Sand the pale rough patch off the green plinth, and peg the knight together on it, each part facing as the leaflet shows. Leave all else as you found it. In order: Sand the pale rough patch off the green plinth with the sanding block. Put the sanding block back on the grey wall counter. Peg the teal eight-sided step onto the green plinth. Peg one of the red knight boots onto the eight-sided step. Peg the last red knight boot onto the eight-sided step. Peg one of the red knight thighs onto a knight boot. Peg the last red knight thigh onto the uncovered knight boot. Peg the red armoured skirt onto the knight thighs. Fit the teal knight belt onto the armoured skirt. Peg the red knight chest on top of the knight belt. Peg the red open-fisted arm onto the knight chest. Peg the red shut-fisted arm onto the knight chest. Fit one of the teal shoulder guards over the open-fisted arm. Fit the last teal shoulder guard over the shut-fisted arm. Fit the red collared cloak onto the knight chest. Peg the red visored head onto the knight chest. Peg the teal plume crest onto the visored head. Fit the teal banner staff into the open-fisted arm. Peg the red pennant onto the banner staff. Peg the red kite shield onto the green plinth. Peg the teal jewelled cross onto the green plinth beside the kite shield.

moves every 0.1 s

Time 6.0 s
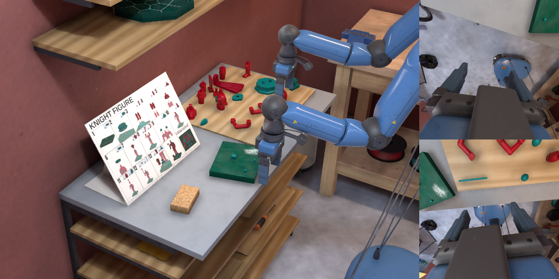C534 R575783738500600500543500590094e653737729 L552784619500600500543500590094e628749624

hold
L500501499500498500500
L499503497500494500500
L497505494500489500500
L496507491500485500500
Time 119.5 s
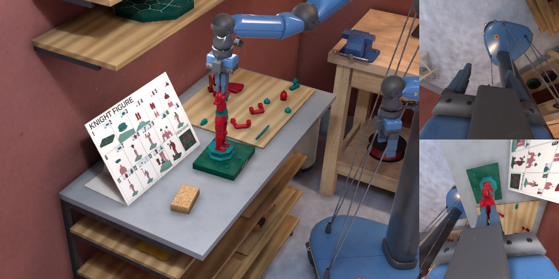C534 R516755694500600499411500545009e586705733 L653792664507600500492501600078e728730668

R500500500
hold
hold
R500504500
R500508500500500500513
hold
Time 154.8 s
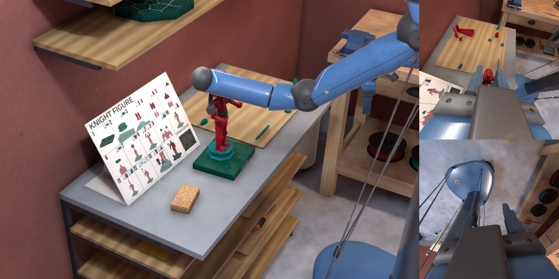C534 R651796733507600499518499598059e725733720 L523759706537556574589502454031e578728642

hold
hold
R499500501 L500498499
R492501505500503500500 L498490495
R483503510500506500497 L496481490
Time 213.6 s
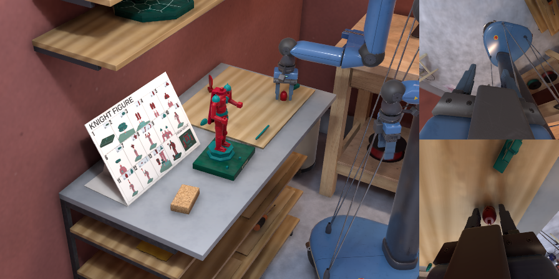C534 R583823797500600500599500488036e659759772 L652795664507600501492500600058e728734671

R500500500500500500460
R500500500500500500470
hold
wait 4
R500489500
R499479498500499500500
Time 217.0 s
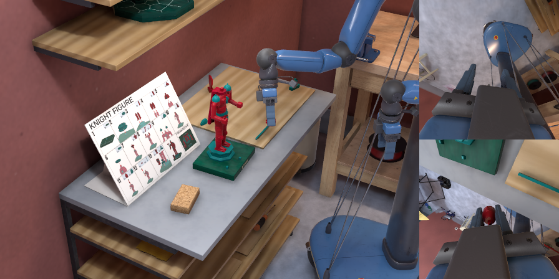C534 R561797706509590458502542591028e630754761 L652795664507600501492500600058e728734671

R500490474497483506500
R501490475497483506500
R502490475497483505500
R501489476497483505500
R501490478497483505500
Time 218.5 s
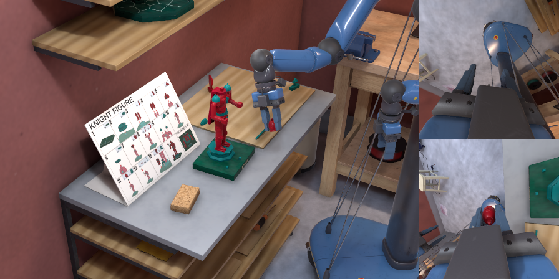C534 R559780673519590461415535538028e613741742 L652795664507600501492500600058e728734671

R493489491498484508500
R492489492498483508500
R492488494499483507500
R491488495500483507500
R489489497501483507500
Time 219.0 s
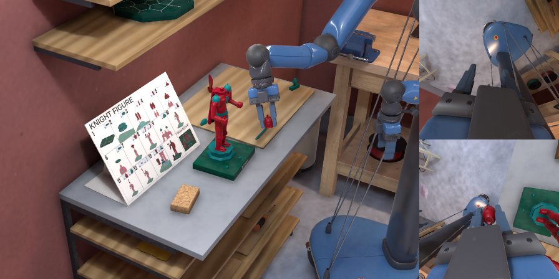C534 R554773670518592465403522507028e608735737 L652795664507600501492500600058e728734671

R487488498501484507500
R487487499501484508500
R486487501501483508500
R485487503501483507500
R484487505501484507500
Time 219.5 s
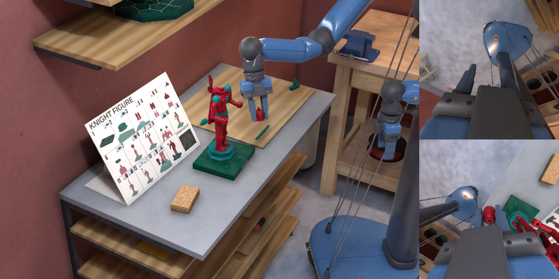C534 R546766670515595473403508476028e602728732 L652795664507600501492500600058e728734671

R483487507501483508500
R482486509501483508500
R482486511502483507500
R481485513504483506500
R480485516505484505500
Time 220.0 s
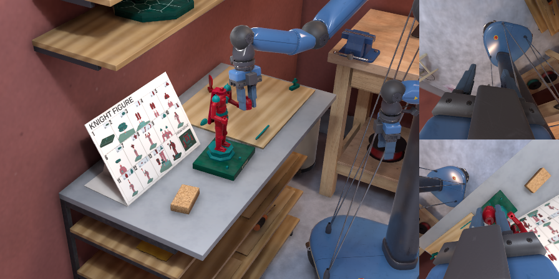C534 R536759676510598481416498445028e596720731 L652795664507600501492500600058e728734671

R478484518505484505500
R477483520505483505500
R479484520505484505500
R487490513503490503500
hold
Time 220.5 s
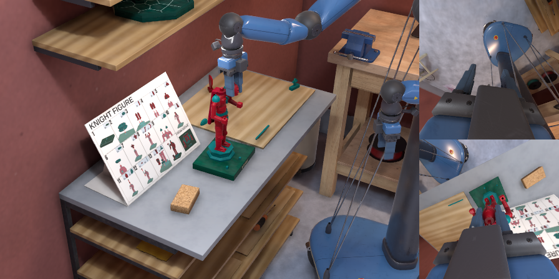C534 R526752685507599491433498426028e589712731 L652795664507600501492500600058e728734671

hold
hold
hold
hold
R500500499
hold
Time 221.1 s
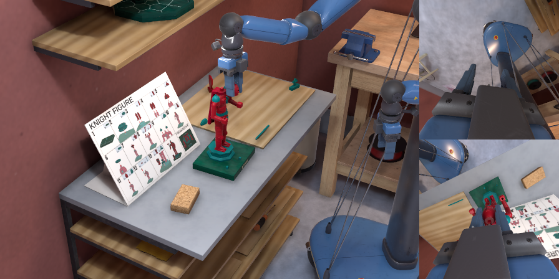C534 R526752685507599491433498426028e589711731 L652795664507600501492500600058e728734671

R500500500
hold
hold
R490493510503493502500
R480487519505486504500
R478487520504485504500
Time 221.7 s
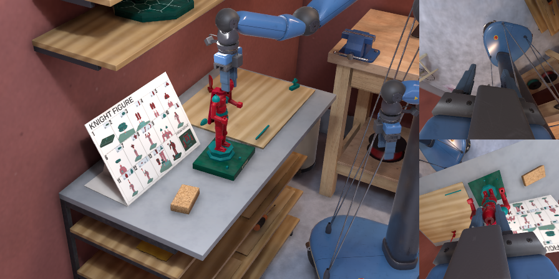C534 R521748690504600496443499417028e587708731 L652795664507600501492500600058e728734671

R482492517504488504500
R489499511503492503500
R495506506
R498505502501499501500
hold
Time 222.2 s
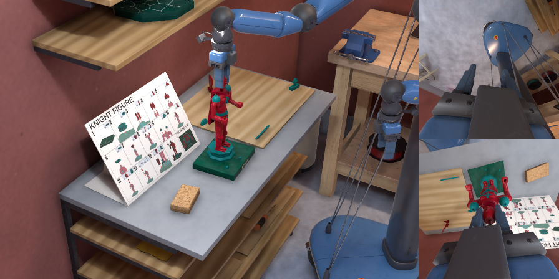C534 R516749694501600500452500412028e585705732 L652795664507600501492500600058e728734671

hold
hold
R501502501499499499500
R501503501499498499500
R500504501499499500500
R500504500
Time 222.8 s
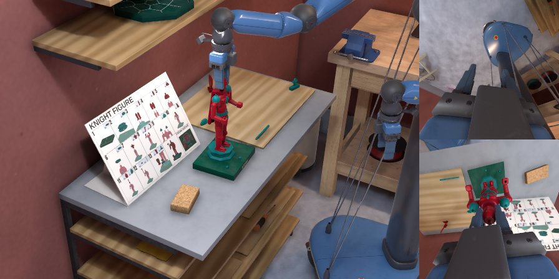C534 R516750694501600499454500411028e585706733 L652795664507600501492500600058e728734671

R500504500
R500504500
hold
hold
hold
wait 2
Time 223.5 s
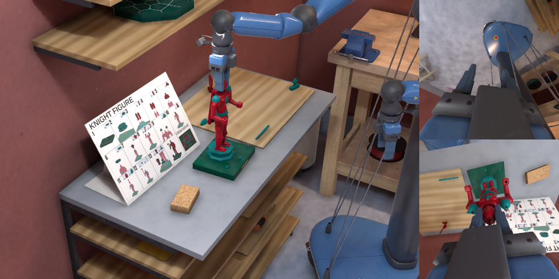C534 R516752694501600499454499411028e585707733 L652795664507600501492500600058e728734671

hold
hold
R500503501
R500506501500500500514
R500505500
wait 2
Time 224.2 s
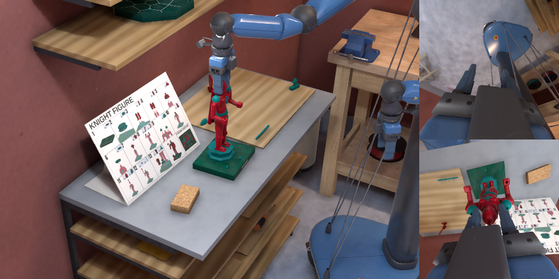C534 R516754694501600499454500411042e585707733 L652795664507600501492500600058e728734671

R503499499
R512496495
R523494491500501500500
R529500497498505500500
R529509507496510501497
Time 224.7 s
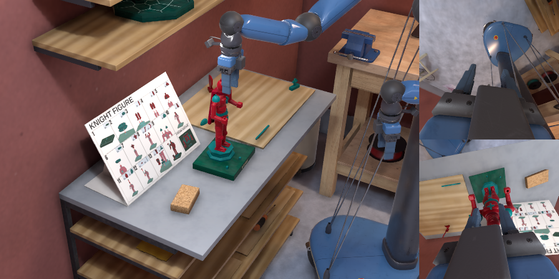C534 R526753693500600497449497414042e593721735 L652795663507600501492500600058e728734671

R524517518495514501500
R519522525494516501500
R516524527493516500500
R515525525493516500500
R514524525494516500500
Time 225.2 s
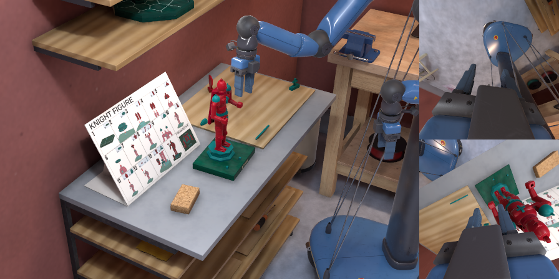C534 R536764705496599486428487432039e604737746 L652795664507600501492500600058e728734671

R514523524494516500497
R511521522493516500500
R507519520493516500500
R501517518493516500500
R496515515493515499500
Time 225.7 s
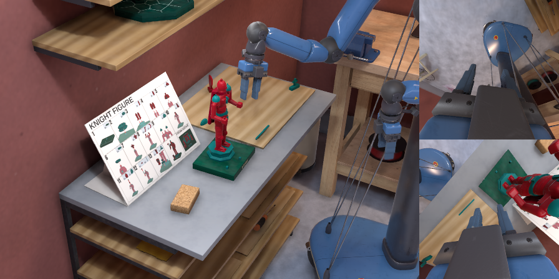C534 R541776716489596475411480460036e616748757 L653795664507600501492500600058e728734671

R490513512493515499500
R485511509493516499500
R481508506493516499500
R476505503492516499497
R470503501492515499500
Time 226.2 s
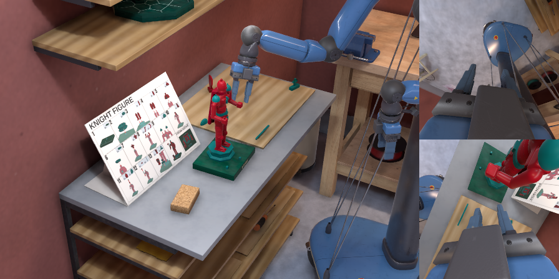C534 R531781721483592466403479492036e616748761 L652795664507600501492500600058e728734671

R467501499493515499500
R468499497493514499500
R472499497494511499500
R479499498496508500500
R487499499497505500500
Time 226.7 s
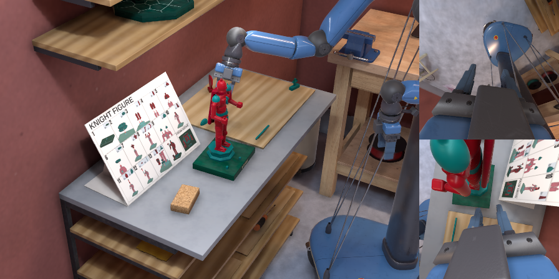C534 R515782720476588460403482517033e606743761 L652795664507600501492500600058e728734671

R495499499
R499499500500501500500
hold
hold
L500500500
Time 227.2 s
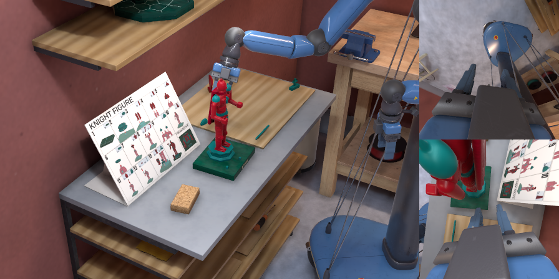C534 R514781720475588459404482520033e605742761 L652795664507600501492500600058e728734671

R500505500e501505500 L500505500e500504499
R500513500e500513500 L500513500e500512499
R500520500e501519500 L500519500e500519500
R500523500e501521500 L500523500e500520500
R500524500e501521500 L500524500e500520500
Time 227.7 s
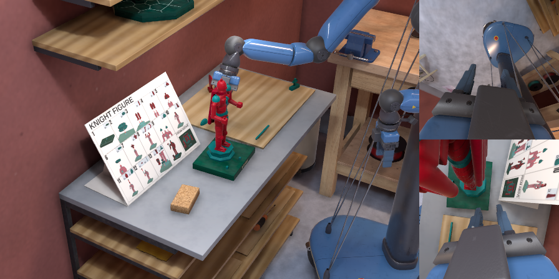C534 R514791720475588459404482519033e606749761 L652805664507600501492500600058e728741671

R500522500e501521500 L500522500e500520500
R500517500e500520500 L500517500e500520500
R500511500e499518500 L500511500e501518500
hold
hold
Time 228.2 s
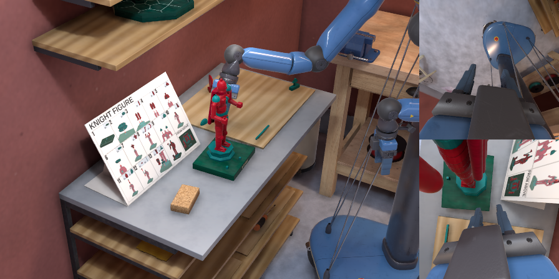C534 R514798720475588459404482519033e605758761 L652811664507600501492500600058e728750671

hold
hold
hold
R499502506498503500500
R498504513497506500500
R496507520495509499500
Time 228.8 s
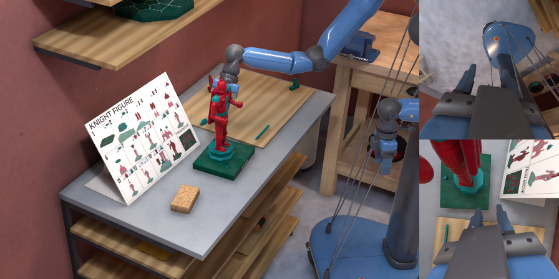C534 R513799723473587458405483526033e607760764 L652812664507600501492500600058e728750671

R494510525494511499500
R493511529493513499500
R493511530493514499500
R494511530493514499500
R493510529493513499500
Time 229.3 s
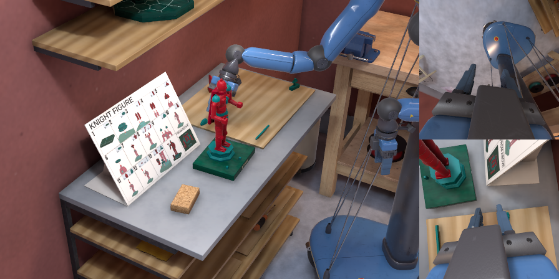C534 R510804738464582455413489549033e610762770 L652812664507600501492500600058e728750671

R493511529493513499500
R493512529493514499500
R493511525494512499500
R494510520495510499500
R494509512497507499500
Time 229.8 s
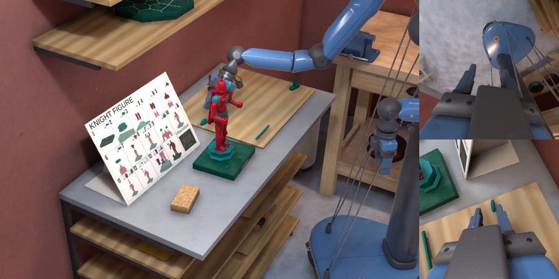C534 R506811753455577454427498568033e612763775 L652812664507600501492500600058e728750671

R495508503498503500500
R497504500
hold
R500500500
hold
R499501499
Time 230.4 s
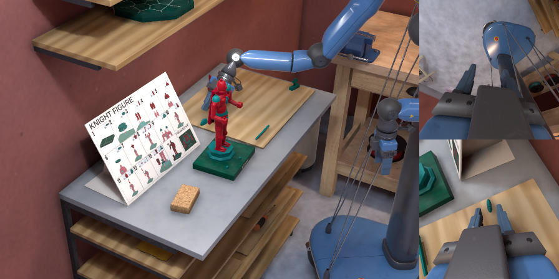C534 R504813754454576454429500570033e611762775 L652812664507600501492500600058e728750671

R496505496500501499500
R493510492
R491513490501501499500
R491514490
R493513492
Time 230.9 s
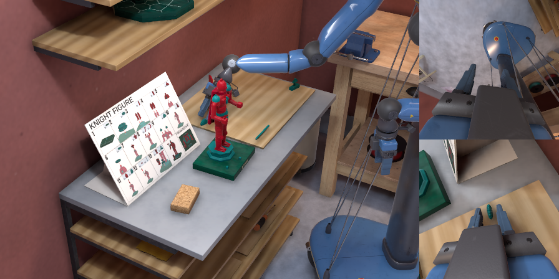C534 R501819749455577455430500571033e606759774 L652812664507600501492500600058e728750671

R495509494
R498504497
hold
hold
R500500500500500500467
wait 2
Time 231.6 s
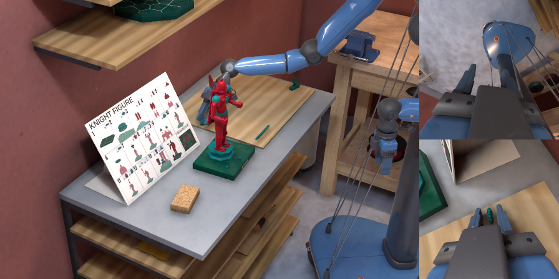C534 R499821748455577455430500571033e604758773 L652812664507600501492500600058e728750671

hold
hold
hold
hold
hold
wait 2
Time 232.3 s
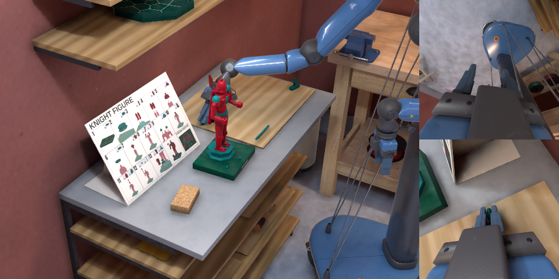C534 R499821748455577455430500571012e604758773 L652812664507600501492500600058e728750671

R500489500
R500477500500501500500
R500465501500506500500
R499455501500511500500
R499451502500514499500
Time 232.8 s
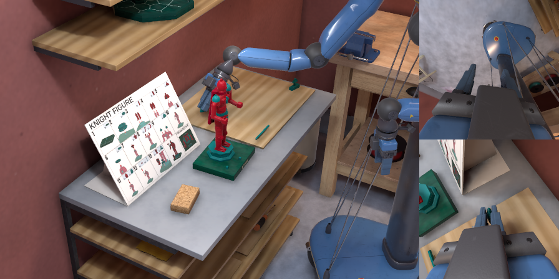C534 R499804748450577461439500579012e608761772 L652812664507600501492500600058e728750671

R499450502500515499500
R499449500500516499500
R499450497500517499500
R501452492500517499500
R503455487500517499500
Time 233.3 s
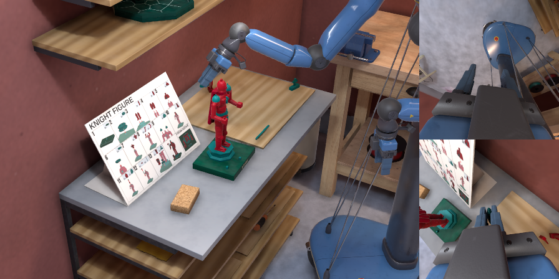C534 R499776747441578479467501595012e608760768 L652812664507600501492500600058e728750671

R505458480500518498500
R506462474500518498500
R508467468500517499500
R510470464500517499500
R511472461500517499500
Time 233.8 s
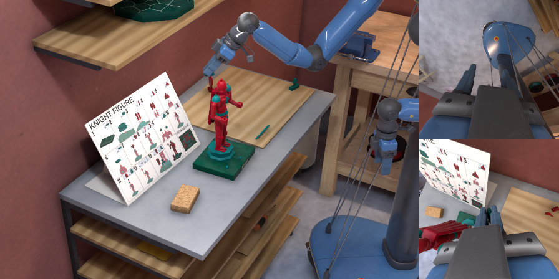C534 R504755727440580501504502600012e601753751 L652812664507600501492500600058e728750671

R512474460500516499500
R512475460500516499500
R512475459500516499500
R512475459500516499500
R512476460500516499500
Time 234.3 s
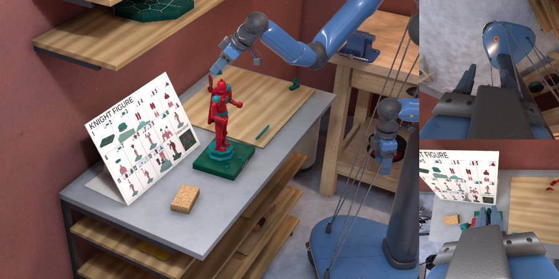C534 R510743707444581518532501595012e598742735 L652812664507600501492500600058e728750671

R512480464500514499500
R510485470500512499500
R506496482500508499500
R503505492
R501506497
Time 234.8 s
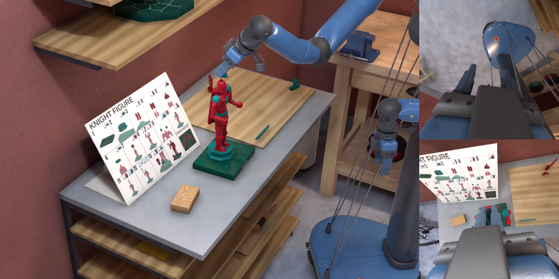C534 R514739695448581527546500589012e598732723 L652812664507600501492500600058e728750671

R500502500499500500500
hold
hold
R498501502501500501500
R497503503
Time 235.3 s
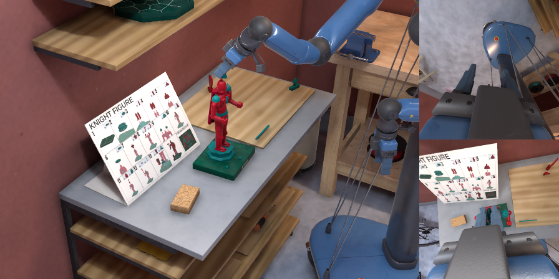C534 R514740696448581527547501588012e597733724 L652812664507600501492500600058e728750671

R498505503
R499505502
R500504500
R501503499
R501502499
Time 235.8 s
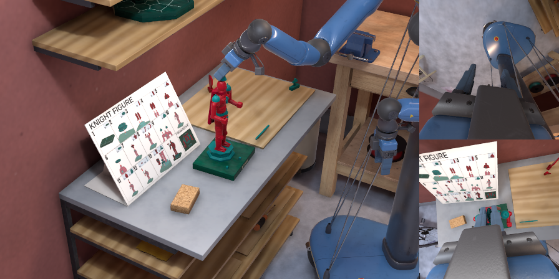C534 R513742696448581527547501588012e598734724 L652812664507600501492500600058e728750671

hold
hold
hold
R500502501
R500504500500500500514
hold
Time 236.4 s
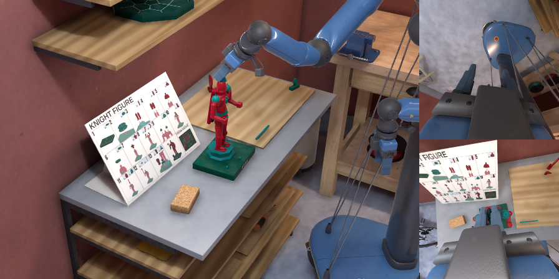C534 R513743696448581527547501588012e598734725 L652812664507600501492500600058e728750671

hold
hold
hold
hold
R501498500
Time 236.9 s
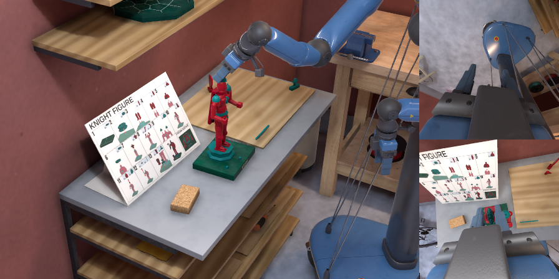C534 R513743696448581527547501588026e598734725 L652812664507600501492500600058e728750671

R502489500 L499499500499503500500
R504480500500500500504 L497498501499508500495
R509477506501497502500 L493497501498512499500
R513482516501493503510 L491496501497515499492
R516501528501490503500 L490496501497517499500
